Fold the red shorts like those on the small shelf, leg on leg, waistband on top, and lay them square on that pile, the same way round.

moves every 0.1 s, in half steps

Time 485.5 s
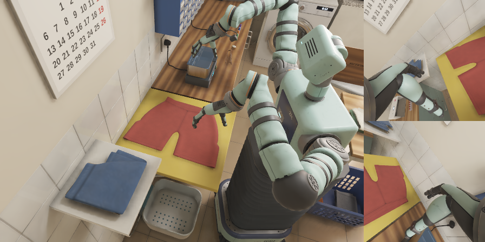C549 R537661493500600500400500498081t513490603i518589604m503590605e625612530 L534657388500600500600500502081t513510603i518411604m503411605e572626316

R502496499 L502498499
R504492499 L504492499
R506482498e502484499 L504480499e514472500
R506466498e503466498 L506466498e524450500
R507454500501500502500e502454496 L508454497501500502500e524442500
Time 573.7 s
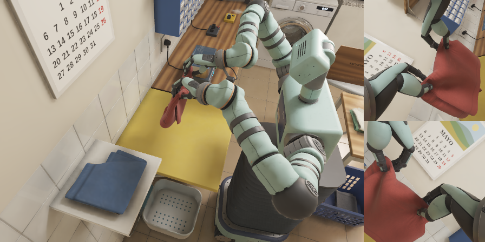C549 R516641433450586514416449515003t511531604i518545605m503547606e583610494 L507641403453586521554547430000t518464603i518448605m500454605e571628312

hold
R505496504
hold
hold
hold
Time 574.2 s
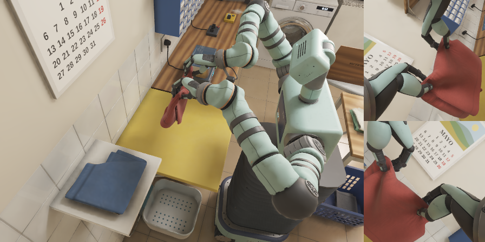C549 R516641433450586514416449515003t511531604i518545605m503547606e583610494 L507641403453586521554547430000t518464603i518448605m500454605e571628312

hold
hold
hold
B501503500
B503512500
R502498499 B505524500
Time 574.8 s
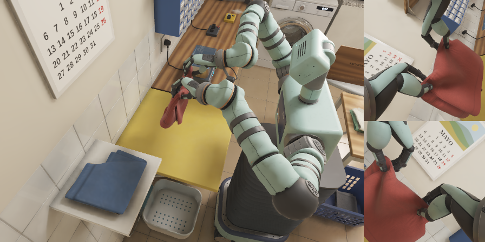C549 R515640431450586514416448515003t511531604i518545605m503547606e582610492 L507640402453586521554546429000t518464603i518448605m500454605e570628310

B507535500
B510545500
B512553500
B513558500
B513561500
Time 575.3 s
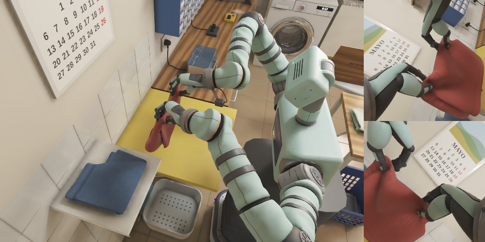C549 R503641403450586514415449515003t511531604i518545605m503547606e571610468 L494641374453586521554547430000t518464603i518448605m500454605e560628286

B514562499
B513560499
B512555500
B511549500
B509541500
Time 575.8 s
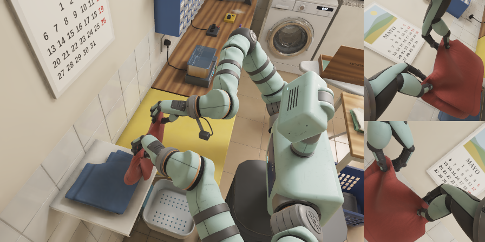C549 R490641374451586515416449515003t511531604i518545605m503547606e559610438 L482641344453586522554547430000t518464603i518448605m500454605e547628256

B507531500
B504519500
B502508500
hold
hold
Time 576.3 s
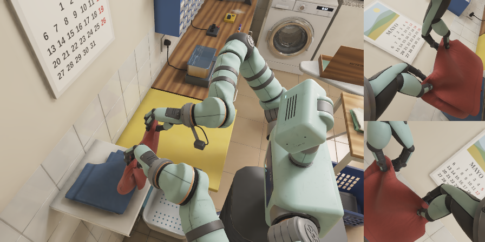C549 R488641369450586514416449515003t511531604i518545605m503547606e555610430 L480641339453586521553547429000t518464603i518448605m500454605e542627248

hold
hold
hold
hold
hold
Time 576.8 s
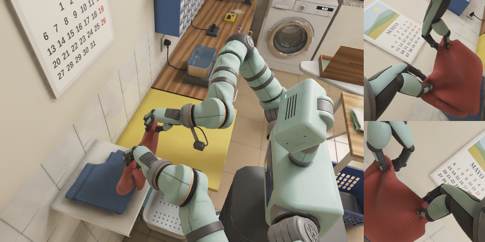C549 R487641368451586515416449515003t511531604i518545605m503547606e555610429 L479641338453586521554547430000t518464603i518448605m500454605e543628247

hold
hold
hold
hold
hold
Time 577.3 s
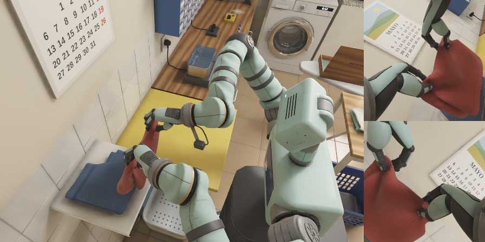C549 R488641368450586514416449515003t511531604i518545605m503547606e555610429 L479641339453586521554547430000t518464603i518448605m500454605e543628247

hold
hold
hold
hold
hold
hold
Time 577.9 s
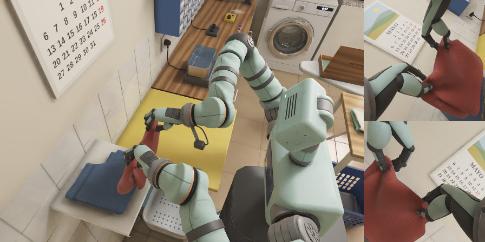C549 R488641368450586514416449515003t511531604i518545605m503547606e555610429 L479641339453586521554547430000t518464603i518448605m500454605e543628247

hold
Rm501483490
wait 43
R497496502 L497496502
R487496502 L487496502
R482498502 L481496503
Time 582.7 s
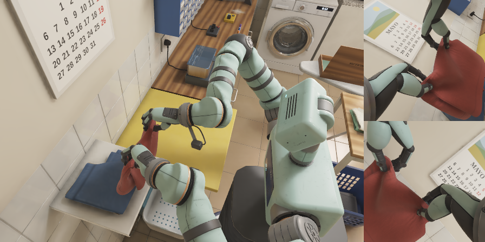C549 R485641368451586515416449515003t511531604i518545605m504547606e554610429 L477641339453586521554547430000t518464603i518448605m500454605e542628248

R478498503 L478496503500498500500
R476496504 L478496503
R476494504 L475496502
R473494504 L473494504
R471496503 L472494505
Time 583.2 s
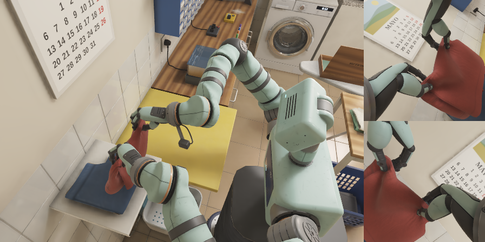C549 R477641369451586515415449515003t511531604i518545605m504547606e551613428 L469640339453586521554547430000t518464603i518448605m500454605e539628251

R469496504499500503500 L467496505500498500500
R467496505 L465496505
R467498505 L466496506501498502500
R467496505 L467496505
R466496506 L465496505500498500500
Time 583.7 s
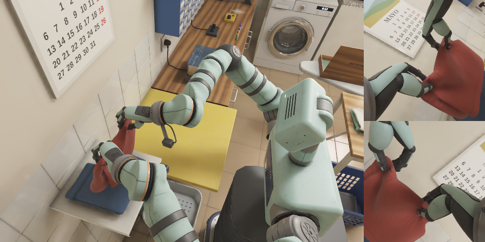C549 R467641369450586515416448515003t511531604i518545605m504547606e546618426 L459641340453586521555547431000t518464603i518448605m500454605e534628255

R465496505 L465496505500498500500
R463496506 L466498506
R464498507 L464498507501498502500e481500525
R464500507 L464498507
R465500509 L467498508501498502500
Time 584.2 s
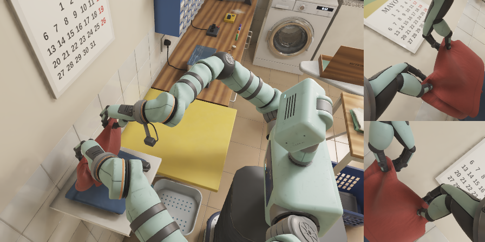C549 R456641371450586515416448515003t511531604i518545605m504547606e542623422 L448641341453586521556547432000t518464603i518448605m500454605e528628261

R468500507 L468500507
R470502509 L468502507500498500500
R470502509 L470504509
R471502510 L471502507501498502500
R474504508 L474502508
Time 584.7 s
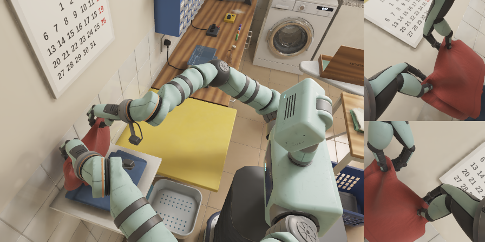C549 R446643372450586515416448515003t511531604i518545605m504547606e538627418 L438643343453586521558547433000t518464603i518448605m500454605e523631267

R476502507 L475504510
R478502507 L478502507500498500500
R481504508 L480502506
R484502508 L485500506501498502500
R487500506 L487500506
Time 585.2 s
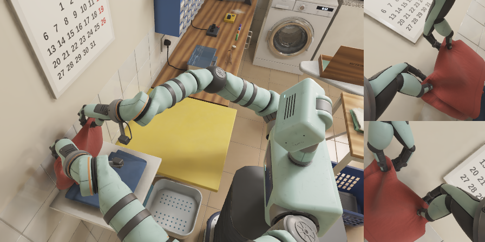C549 R439644374450585515416448515003t511531604i518545605m504547606e536631415 L431644344453586520558547434000t518464603i518448605m500454605e519633272

L495500503
hold
R504496502
hold
L504496502
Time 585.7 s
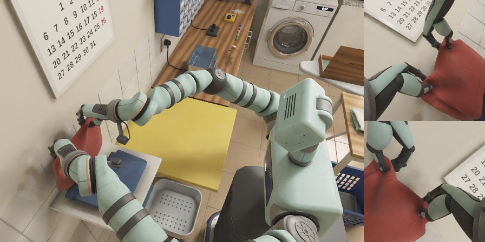C549 R439644374450585514416448515003t511531604i518545605m504547606e536632414 L431645344453586520558548434000t518464603i518448605m500454605e519633273

hold
hold
L505496504
L506494505
hold
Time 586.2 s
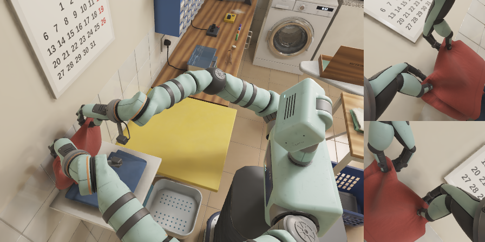C549 R438644374450585515416448515003t511531604i518545605m504547606e536632414 L431644345453586520558548434000t518464603i518448605m500454605e519633273

hold
hold
hold
hold
hold
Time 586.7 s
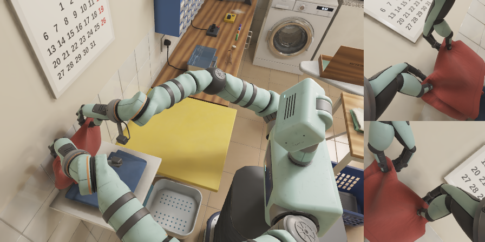C549 R438644374450585515416448515003t511531604i518545605m504547606e536632414 L431644345453586520558548434000t518464603i518448605m500454605e519633273

hold
hold
hold
hold
hold
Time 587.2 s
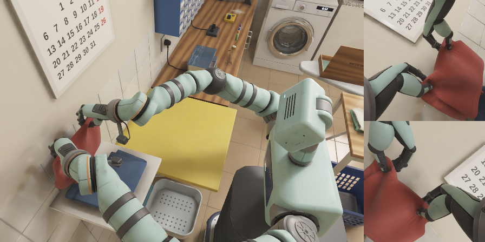C549 R439644374450585515416448515003t511531604i518545605m504547606e536632414 L431644345453586520558548434000t518464603i518448605m500454605e519633273

R506502501 L506502501
R507506500499500503500 L506508501
R508510502 L507510500
R510512500e501500504 L509512499e502500496
R512512499 L509512499501500502500
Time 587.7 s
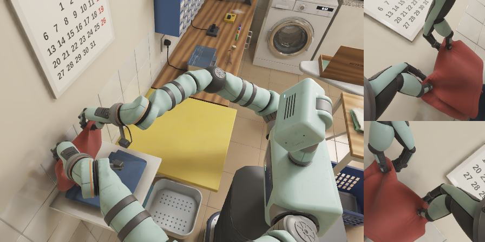C549 R439648373449585514417447515003t511531604i518545605m504547606e536632415 L432648345453586520558548434000t518464603i518448605m500454605e519633272

R513512501 L511512498
R512514499499500503500 L512514497499500503500
R513514498 L513516498
R516512499 L517514496499502503500
R518512498 L519512497
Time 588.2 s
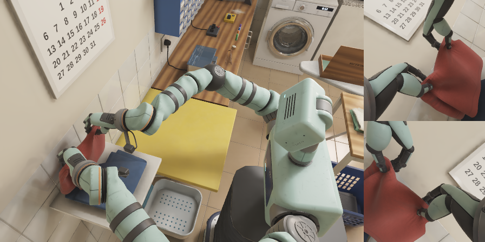C549 R442652373448584514417446515003t511531604i518545605m504547606e536632418 L434653343451585521557549434000t518464603i518448605m500454605e521634268

R522512497501500502500 L521512495
R524510496 L522510497498502501500
R524510496 L524510496
R524510496 L524512496500502500500
R524510496 L522512497500502500500
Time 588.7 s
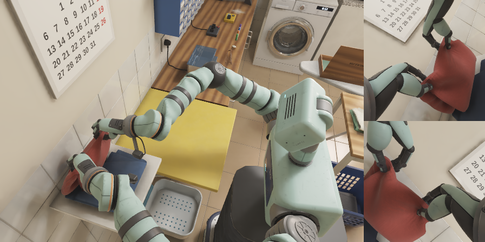C549 R448656371447584515418445515003t511531604i518545605m504547606e536631421 L440657342451584522555549433000t518464603i518448605m500454605e524634263

R521510495501500502500 L522510497498502501500
R519512497500500500500 L521510498498504501500
R519512497 L519510497
R518510498 L518508498497502499500
R516508499499502498500 L516508499
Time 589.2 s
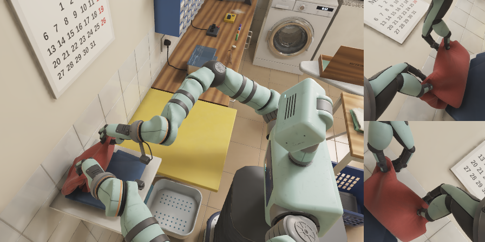C549 R452660369447584515418445515003t511531604i518545605m504547607e537631422 L444660340451585521554548431000t518464603i518448605m501454605e526635259

R516506499 L515508497499502498500
R513506498 L515508497
R512506499 L512506499
R512504499 L510504500498502501500
R508500502498502501500
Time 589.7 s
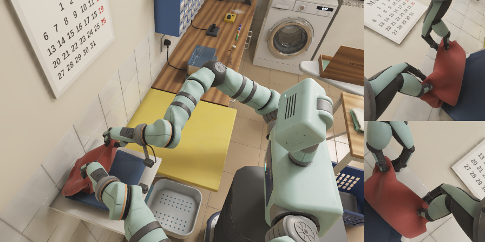C549 R455663369448584515417446516003t511531604i518545605m504547606e537631423 L447663340452585521553548430000t518464603i518448605m501454605e527636257

hold
hold
hold
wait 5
R507500500499500498500 L507500500499500498500
R509504499 L512504499498500497500
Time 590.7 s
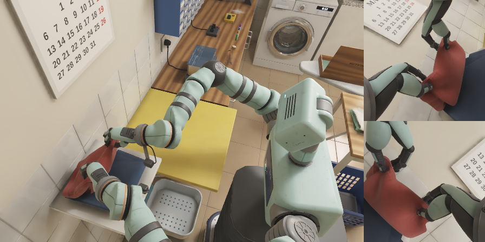C549 R455663369448584515417446517003t511531604i518545605m504547606e537631423 L447663339452585521553547429000t518464603i518448605m501454605e527636257

R512506499498500497500e499498496 L512506499498502497500
R513508498499500496500 L513508498498502497500
R513508498499500496500 L516510499498502497500
R515510497498502497500 L516512499499502496500
R516510499497502495500 L515512497498502494500
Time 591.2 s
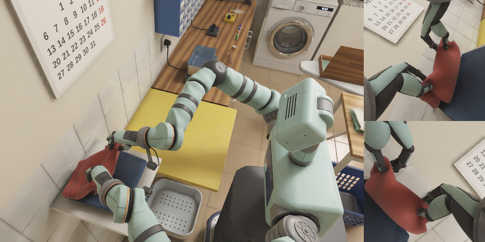C549 R458666368451586514416449518003t511531604i518545605m504547606e537631422 L450666338456587521553544428000t518464603i518448605m501454605e528636255

R515512497498500494500 L516512499497502495500
R516512499498500494500 L516512499497502495500
R518514498498502494500 L518512498497502495500
R517514496498502494500 L518514498497502495500
R517514496497502492500 L518514498497504492500
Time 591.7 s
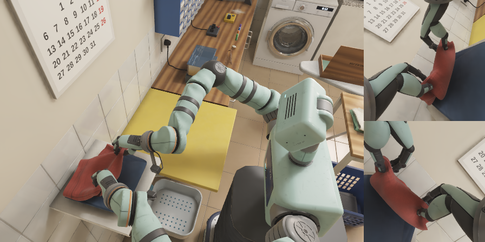C549 R462671366457589513413455520003t511530604i518545605m504547606e537631422 L454671337461590519554540426000t518464603i518448605m501454605e529637254

R516512499497502492500 L515514497497504492500e499498503
R516514499496500493500 L515514497496504493500
R516514499496500493500 L516514499496504493500
R515512497497502492500 L514514500496504493500
R513512498498502494500 L514512500497504492500
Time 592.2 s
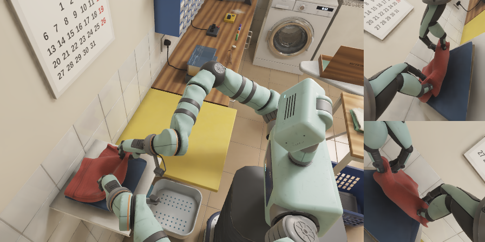C549 R465676365463592511410462522003t511530604i518545605m504546606e536632422 L457676336468593517554533422000t518464603i517448605m501454605e529637253

R513512498498502494500 L513510498497504492500
R512510499497502492500 L512510499496504493500
R512508499497500492500 L512510499496504493500
R512508499497500492500 L510510500496504493500
R509508499496502493500 L509508499498504494500
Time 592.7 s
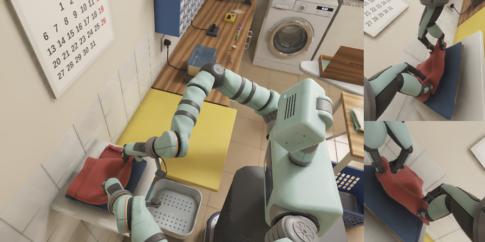C549 R468679365470595509408468524003t511530604i518545605m504546606e536633422 L460680335475596515553527419000t518464603i517448605m501455604e529638253

R507506500497502495500 L507504500498504494500
R507504500499500496500 L507502500
hold
L504498502
L504498502499500498500
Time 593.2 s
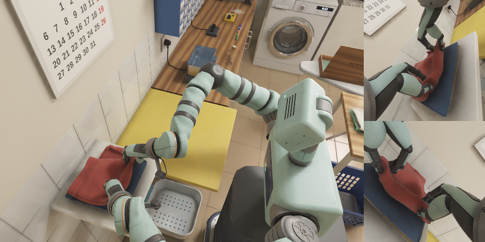C549 R469681364473596508407472525003t511530604i518545605m504546606e536633422 L461681335478596515552525418000t518464603i517448605m501455604e529639253

hold
hold
R506498501t507538478m501484491 L504496499t500467478i499526487
R507498500t505526488i499486493m500494495 L506496498t498479488i499516493m503504497
R507496500t502498499i500510500m500512499 L506496498t495507500i500495500m501488501
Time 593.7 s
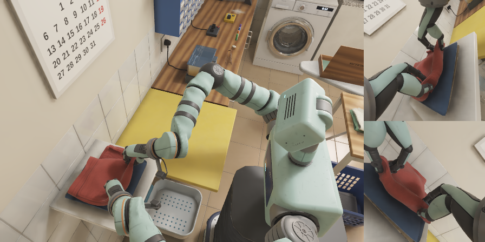C549 R469681364473596508407472525004t510530604i515546605m503548606e536633422 L461681335478597515552524418001t518464603i516448605m502453604e529639253

R509496499t502477501i501526501m501524500 L505496497t494528501i501480500m502476501
R510496500t503473501i503527500m501522500 L505496497t495532501i502478500m501475500
R508496502t502476500i502521499m500517499 L506496498t497528500i501483500m502482500
R507496500t501490499i501507499m500507499 L506496498t499511500i500494500m501492500
R507496500t500498500i500501500m500503500 L506496498t500502500m500498500
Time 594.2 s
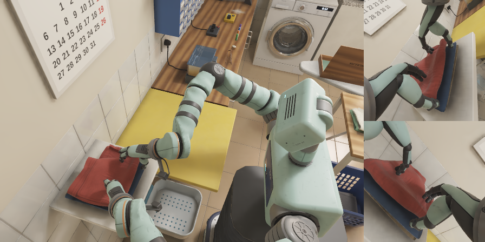C549 R471681364473596508407472525056t513504604i518574605m503573605e536633422 L462681333478597515552524418058t512497604i518426605m504426605e530639252

R507496500 L506498498t500498500i500501500
R507496500 L506498498
R507496500 L505496497
R508496502 L507496496
R508496502 L508496497
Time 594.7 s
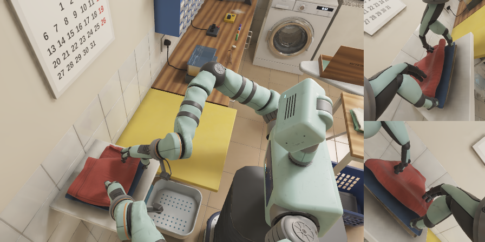C549 R472681363473596508407472525055t513505605i518573605m504573605e536632422 L463681332478597515552524418055t512495604i518427605m503427605e531639250

R507496500 L506496498
R507496500 L504496499
R507496500 L506496498
L504496499
hold
R504498502
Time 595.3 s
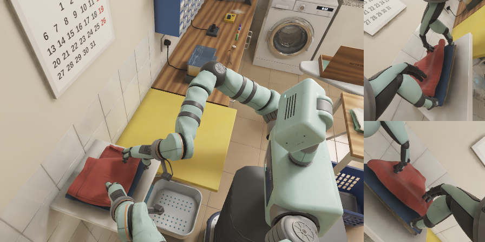C549 R473681363473596508407472525055t513505605i518573605m504573605e537631422 L463681331478597515552524418055t512495604i518427605m503427605e531639250

hold
hold
hold
R503490501 L504490502
R503484501 L506484501
R504480499 L506480501
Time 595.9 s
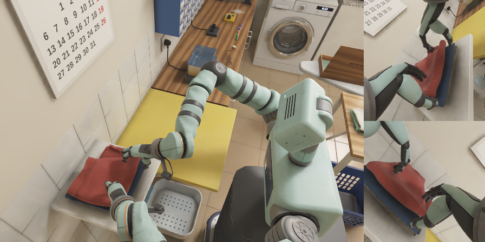C549 R473679363473596508407472525055t513505605i518573605m504573605e537631422 L464679331479597515552524418055t512495604i518427605m503427605e532639250

R506478501 L506476501
R506474501 L504474499
R506472501 L504472499
R506472501 L506472498
R507470503 L506470498
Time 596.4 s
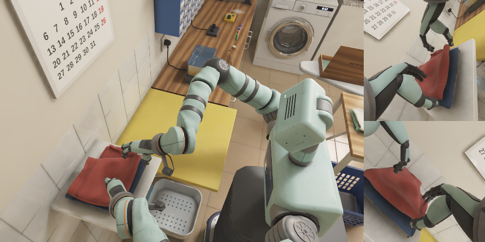C549 R474672362473596508407472525055t513505605i518573605m504573605e538628421 L464673331479597515552524418055t512495604i518427605m503427605e533638249

R508470502 L506470498500498500500
R509470503499498498500 L506468498499494498500
R510470508498498497500 L507468496499488496500
R512470511497496495500 L507470493499484496500e508480504
R512468514498496494500 L506470491499482496500
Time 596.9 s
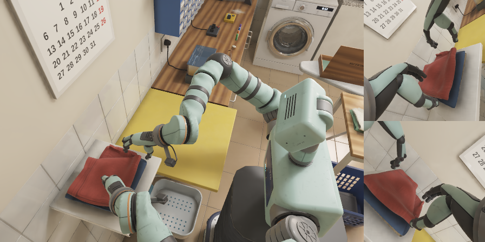C549 R476665364476597506406475523055t513505605i518573605m504573605e541625424 L465665329480597512561522424055t512495604i518427605m503427605e535634250

R514470517498496494500 L508470490501482494500
R515472522498496494500 L508472487500482493500
R515472526498496494500 L507472486498482494500
R516472528498496494500 L507472486499484496500
R517474529499496496500 L507472486499484496500
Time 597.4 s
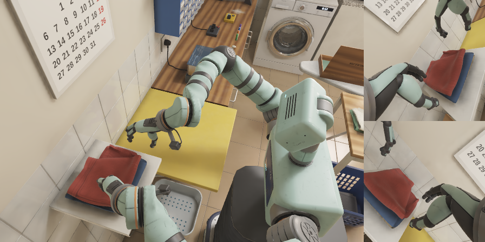C549 R479658369481598504404480520055t513505605i518573605m504573605e544622430 L467659325483598510573519434055t512495604i518427605m503427605e538631249

R517476529499496496500 L506476484499486496500
R517478529498498494500 L508478483499486496500
R516480528498498497500 L507480486499488496500
R515482526498498497500 L507480488499488496500
R513484523499498496500 L507484488499490496500
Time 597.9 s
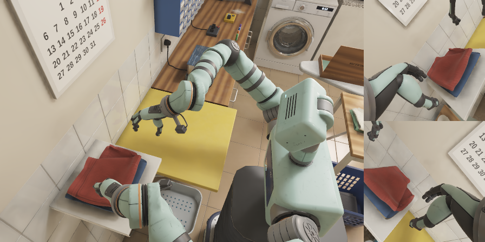C549 R483653377485599502403485517055t513505605i518573605m504573605e548621438 L468653320487599508582515445055t512495604i518427605m503427605e540629249

R511486519 L506486491501492497500
R508492512 L504490495
hold
hold
hold
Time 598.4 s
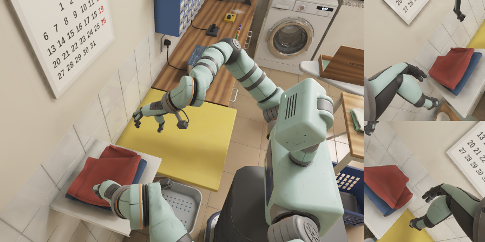C549 R484652379486599502402486517055t513505605i518573605m504573605e549620440 L468652318488599508584514447055t512495604i518427605m503427605e541628249

R510494500t500494500i500506500m500506500 L510494500t500505500i500495500m500495500
R519490499t500488500i500512500m500512500 L519490499498498501500t500511500i500489500m500489500
R523488499t500485499i500514499m500515500 L525488498t500515499i500488500m500485500
R528488498t500490498 L529488497i500491499
R529488497500498500500 L531486496501498502500i500495499
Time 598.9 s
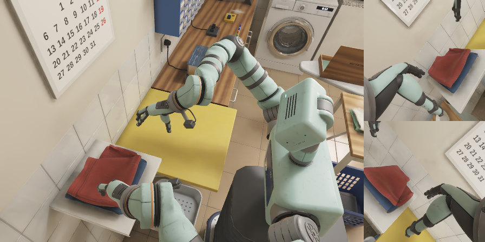C549 R489650378485599502402485517081t513491603i518589604m504589605e551618441 L473650318487599507584515448081t512510604i518413605m503412605e543628247

R529486497 L531486496i500497499
R533484495499500503500 L533486495500498500500
R533484495 L535484495500498500500
R534486496 L537484494501498502500
R534484496 L535484495
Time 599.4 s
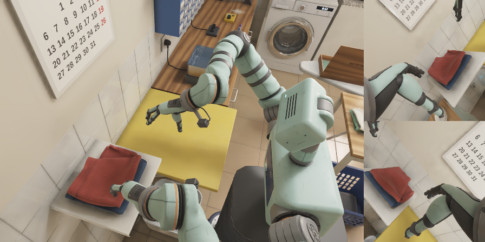C549 R498647377484599502403484516081t513490603i518589604m504590605e555614441 L482647316485599508585517450081t512510603i518411604m503411605e548629243

R534486496 L534484496500498500500
R531486496501498502500 L534486496
R529488497 L531488496500498500500
R527488496 L527488496
R522490497 L523488499500498500500
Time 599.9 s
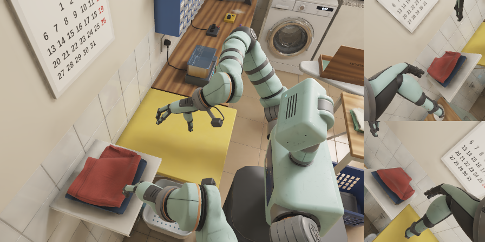C549 R505644375483599502403483515081t513490603i518589604m504590605e560611441 L490644314485599508586517451081t512510603i518411604m503411605e552630240

R519490499 L521490498
R513492501
hold
hold
hold
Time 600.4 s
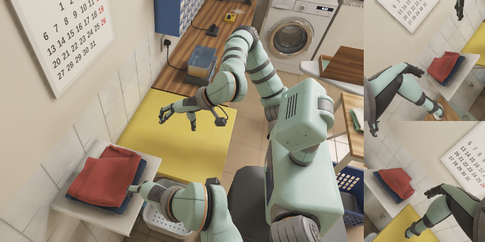C549 R507643375483599502403483515081t513490603i518589604m504590605e561610441 L491643314485599508586517452081t512510603i518411604m503411605e553631239

L504496502
hold
hold
hold
hold
hold
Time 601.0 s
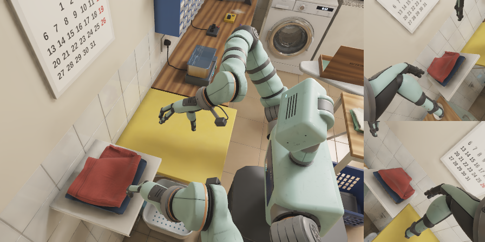C549 R507643375483599502403483515081t513490603i518589604m504590605e561610441 L492643314485599508586517452081t512510603i518411604m503411605e553631239

hold
hold
hold
